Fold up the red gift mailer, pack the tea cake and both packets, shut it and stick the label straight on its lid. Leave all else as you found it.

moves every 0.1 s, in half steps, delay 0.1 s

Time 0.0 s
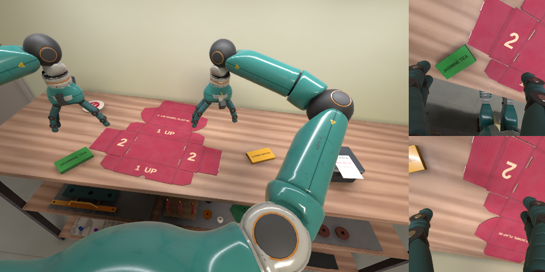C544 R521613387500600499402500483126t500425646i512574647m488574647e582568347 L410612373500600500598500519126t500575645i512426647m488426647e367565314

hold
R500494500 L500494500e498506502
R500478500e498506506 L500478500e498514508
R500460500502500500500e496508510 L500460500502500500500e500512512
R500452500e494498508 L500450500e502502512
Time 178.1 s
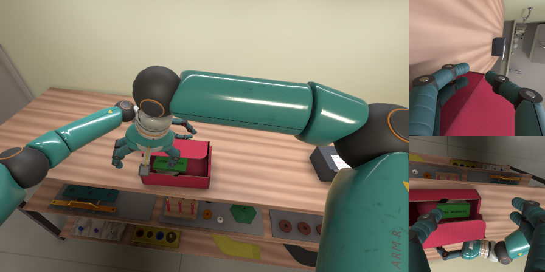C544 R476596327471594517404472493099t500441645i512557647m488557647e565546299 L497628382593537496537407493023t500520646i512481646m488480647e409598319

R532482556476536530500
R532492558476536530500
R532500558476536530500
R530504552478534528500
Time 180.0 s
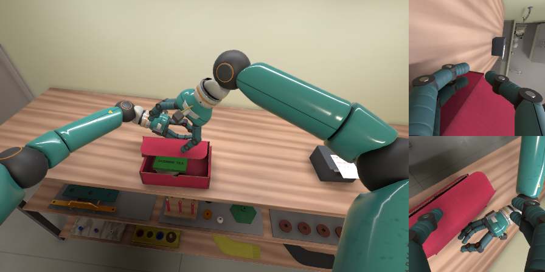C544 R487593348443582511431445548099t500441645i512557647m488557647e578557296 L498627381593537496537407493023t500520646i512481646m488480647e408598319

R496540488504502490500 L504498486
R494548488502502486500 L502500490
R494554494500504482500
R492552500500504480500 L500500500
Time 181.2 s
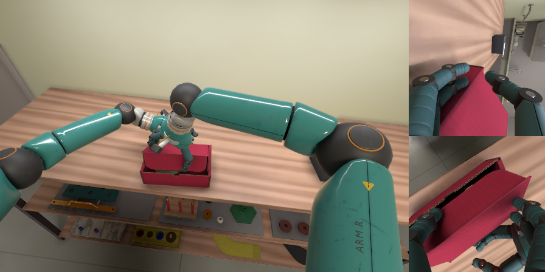C544 R485618349476596515419472552101t500440646i512559647m488557647e564557303 L499627379593537495537407492023t500520646i512481646m488480646e405598319

R498522490500500498500i500499500
R500514494
Lm500502500
Rt500502500i500497501
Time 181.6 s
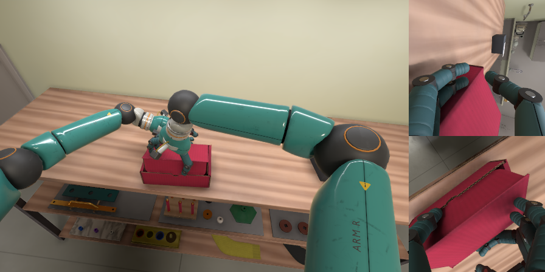C544 R485621347477596515419472552102t500440646i512560646m488557647e564558303 L499627379593537495537407492022t500520646i512481646m488481647e405598319

Ri500496501
R500504500500498496500t500503500
R500506498500498490500
R500510494500498482500i500495501
R500510492502498478500t500502500 Lm500502499
R500512492502500476500i500494501e460478508
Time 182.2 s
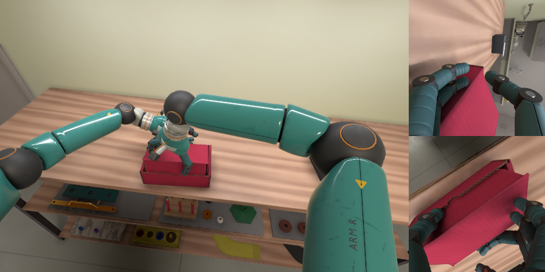C544 R485622347482597516417477551100t500442646i512560646m488557647e562557304 L499627379593537495537407492022t500520646i512481646m488481647e405598319

R500512492500502476500e456484510
R500512492500502476500i500493502e456488510
R500514492500502480500t500499500i500493501
R498514494500502484500t500498500i500493501
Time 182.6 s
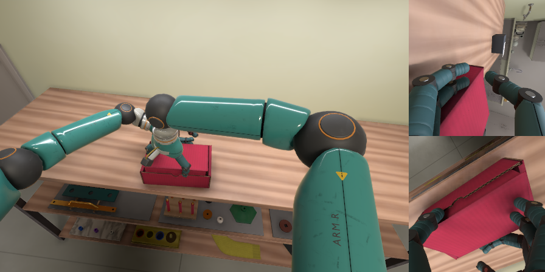C544 R486624345498598517415490552099t500443646i512560646m488557647e554553306 L499627378593537495537407492022t500520646i512481646m488482646e405598319

R500518494i500493501
R500518496 Lm500499500
R502516496i500494501
R500512496498500498500
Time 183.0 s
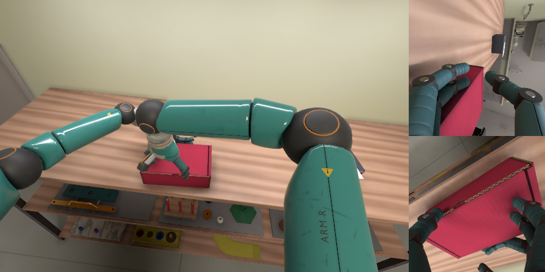C544 R485626344505598518415495553100t500441646i512558646m488557647e550553307 L499627378593537495537407492022t500520646i512481646m488482646e405598319

R500508498 Lm500499501
hold
hold
R518466494498498498500 L482462502
